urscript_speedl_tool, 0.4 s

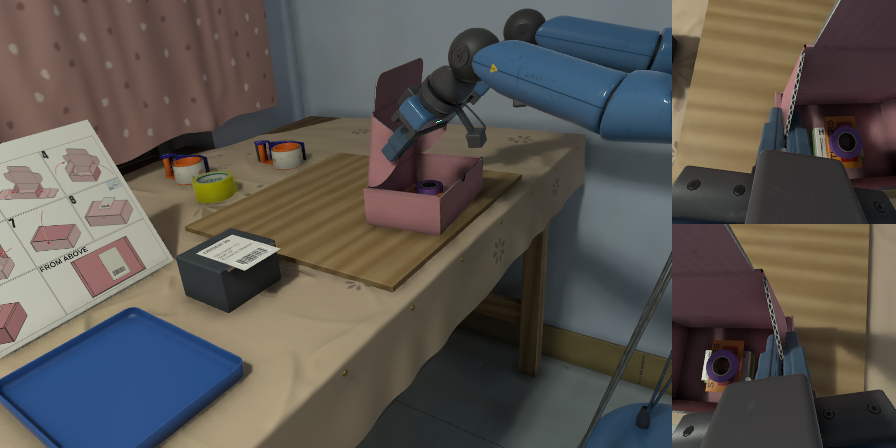R 195 270 1087, -64 72 27, 37 -2 93, 6. L 72 270 892, -52 72 46, 68 3 73, 6. Base. Camera 434, -4 41 91, 99 11 0

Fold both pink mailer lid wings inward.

speedl(in_tool([-0.043, -0.033, 0.002, -0.37, 0.44, 0.42]), a=5) # right
rq_move(255) # right
speedl(in_tool([-0.043, 0.034, 0.002, 0.35, 0.44, -0.42]), a=5) # left
rq_move(254) # left
set_base([0.000, 0.000, 0.000])
